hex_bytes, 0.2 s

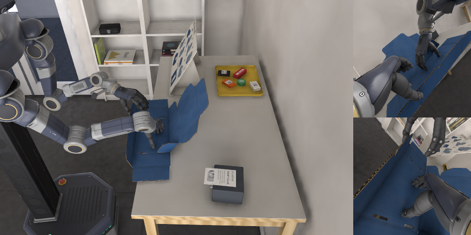R -143 951 973, 16 99 1, 4 -1 100, 83, tips 15 -3 125, 19 96 126, 4 95 125, -13 97 122, -28 97 106. L -225 887 1092, 44 87 -21, -79 49 38, 78, tips 17 3 124, 21 -91 125, 4 -91 125, -12 -91 122, -27 -93 108. Base. Camera 1768, -3 65 76, 100 5 0

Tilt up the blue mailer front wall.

7FB8018058008008004C180C8508017FF7E28008007F380080080080080080080074D72A8B574377F6EC5E07FC7E37FB800800800800800800800800800800800800800800800
